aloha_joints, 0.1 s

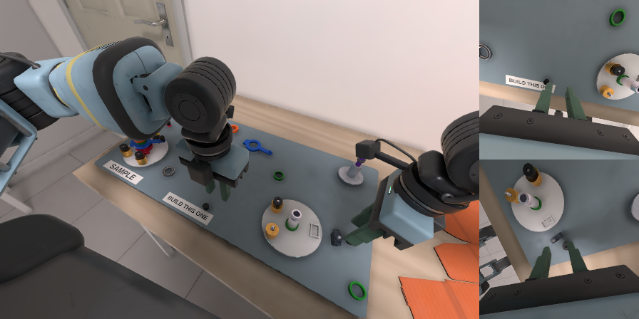R joints 119 41 -80 119 -84 87 5, 431 -112 71, -5 21 -98, 96 -27 -11, 33. L joints 126 43 -84 126 96 -94 -103, 406 153 83, 0 -1 -100, -12 -99 1, 26. Torso joints 312. Base. Head 22 47. Camera 217 30 412, 63 26 -73, 38 -93 0
[2.199, 0.747, -1.469, 2.207, 1.678, -1.648, -1.792, 0.24, 2.075, 0.709, -1.390, 2.079, -1.462, 1.520, 0.084, 0.30, 0.312, 0.000, 0.000, 0.000, 0.385, 0.821]

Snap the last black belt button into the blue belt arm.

[2.138, 0.836, -1.501, 2.269, 1.607, -1.623, -1.701, 0.24, 2.097, 0.647, -1.466, 2.068, -1.554, 1.610, -0.123, 0.30, 0.316, 0.000, 0.000, 0.000, 0.383, 0.821]
